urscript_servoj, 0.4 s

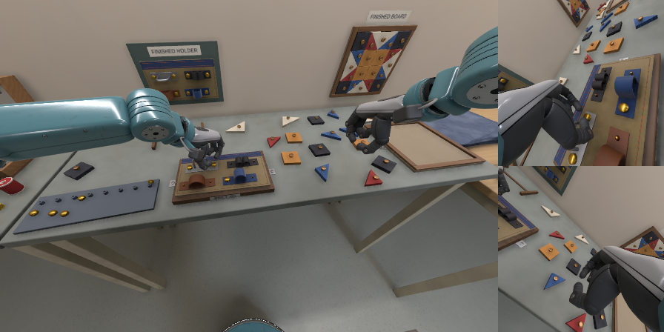R joints 142 78 -107 132 79 -77 55, 473 -309 132, 0 0 -100, 100 0 0, 4, tips 18 33 107, 18 61 108, 6 44 74. L joints 113 31 -98 105 70 -57 46, 565 40 41, 0 0 -100, -81 59 0, 8, tips 18 -31 106, 18 -63 108, 6 -44 67. Torso joints 178. Base. Head -9 46. Camera 206 -12 381, 69 -11 -72, -15 -99 0
servoj([2.4774, 1.3603, -1.8725, 2.2985, 1.3730, -1.3505, 0.9634]) # right
rq_move(243) # right
set_thumb([0.018, 0.033, 0.107]) # right
set_index([0.018, 0.061, 0.108]) # right
set_middle([0.006, 0.044, 0.074]) # right
servoj([1.9639, 0.5385, -1.7059, 1.8280, 1.2186, -0.9862, 0.8024]) # left
rq_move(234) # left
set_thumb([0.018, -0.031, 0.106]) # left
set_index([0.018, -0.063, 0.108]) # left
set_middle([0.006, -0.044, 0.067]) # left
set_torso([0.178])
set_base([0.000, 0.000, 0.0000])
set_head([-0.1528, 0.7978])

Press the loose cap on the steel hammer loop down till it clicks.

rq_move(244) # right
set_index([0.018, 0.060, 0.108]) # right
set_middle([0.006, 0.043, 0.074]) # right
servoj([1.9969, 0.5375, -1.7202, 1.8262, 1.2482, -0.9804, 0.7990]) # left
rq_move(235) # left
set_thumb([0.018, -0.032, 0.106]) # left
set_index([0.018, -0.062, 0.108]) # left
set_middle([0.006, -0.044, 0.074]) # left
